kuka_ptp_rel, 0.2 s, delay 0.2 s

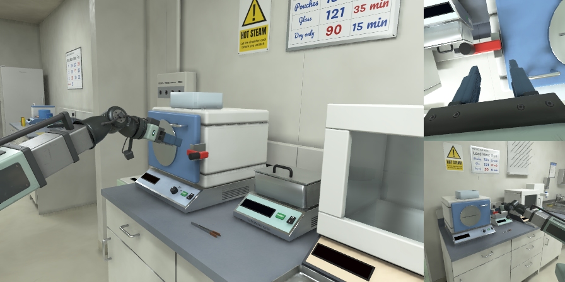R joints -63 110 74 37 -24 -44 24, 456 656 1130, 66 66 -35, -71 70 0, 50. Camera 664 -285 1276, -8 99 -15, 100 8 2

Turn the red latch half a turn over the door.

PTP_REL {A1 1.79, A2 -2.00, A3 3.6, A4 3.8, A5 1.07, A6 2.95, A7 -0.76}
